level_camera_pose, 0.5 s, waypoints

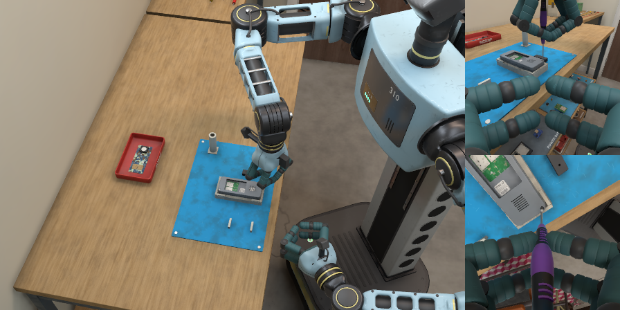R 93 1058 755, 2 100 -1, 70 -1 71, 3, tips 18 -10 107, 19 9 108, -19 5 109, -19 -4 109. L 148 1058 615, -42 12 90, 91 0 42, 3, tips 19 10 109, 19 -10 109, -19 -10 109, -19 10 109. Base. Camera 1135, 0 79 62, 100 0 0
R523764439502600499570499571003t500500500i500500500m500500500r500500500 L537765404458512590591500542003t500500500i500500500m500500500r500500500 B500500500

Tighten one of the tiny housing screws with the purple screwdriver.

R523764439502600499570499571000t499510492i509485486m500482484r500518483 Lt500500499r500499500
